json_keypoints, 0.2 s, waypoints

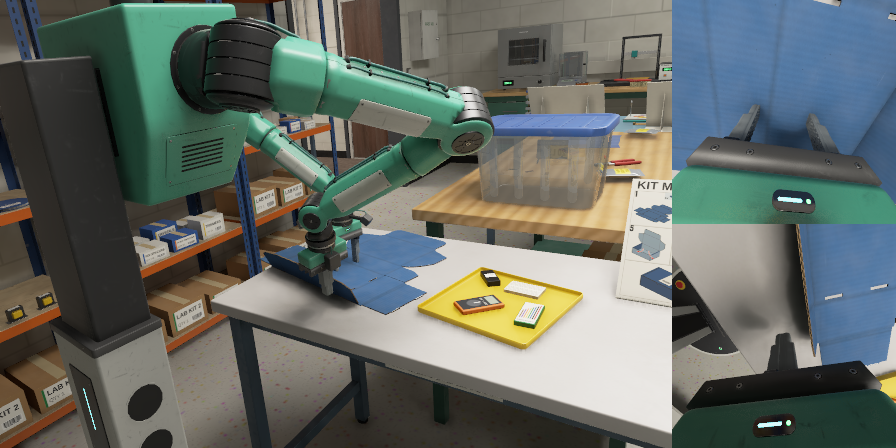R 358 -90 59, 14 12 -98, 98 -17 12, 0. L 585 49 15, 0 0 -100, -99 15 0, 69. Base. Camera -438 -880 590, 70 65 -31, 65 -75 -9
{"right": {"points": [341.2, -104.0, 177.4, 348.7, -88.1, 58.2, 368.2, -91.5, 60.7]}, "left": {"points": [584.9, 49.0, 134.8, 541.0, 56.1, 14.7, 629.4, 42.4, 14.9]}, "base": [0.0, 0.0, 0.000]}

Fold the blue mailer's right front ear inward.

{"right": {"points": [359.2, -116.5, 156.6, 366.8, -100.6, 37.4, 386.7, -104.0, 40.0]}, "left": {"points": [581.9, 49.9, 124.0, 538.3, 57.0, 3.7, 627.2, 43.1, 4.4]}, "base": [0.0, 0.1, 0.000]}
